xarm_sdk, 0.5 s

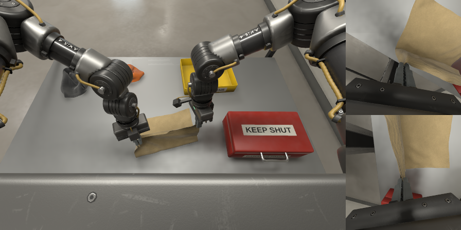R 394 -104 146, -20 -5 -98, 93 30 -21, 2. L 319 134 146, -20 -7 -98, 37 -93 -1, 3. Base. Head 0 61. Camera 115 0 724, 48 0 -87, 0 -100 0
right.set_servo_cartesian([394.4, -104.0, 145.6, -168.2, -0.6, 107.7])
right.set_gripper_position(17)
left.set_servo_cartesian([319.1, 134.0, 145.7, -179.3, 12.0, 22.2])
left.set_gripper_position(23)
base.move(0.0, 0.0, 0.0)
head.move(0.1, 61.0)

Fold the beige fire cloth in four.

right.set_servo_cartesian([439.4, -91.8, 118.5, -167.0, 0.1, 106.1])
right.set_gripper_position(0)
left.set_servo_cartesian([368.7, 151.2, 118.4, -177.3, 13.0, 27.9])
left.set_gripper_position(0)
base.move(-0.1, 0.0, 0.0)
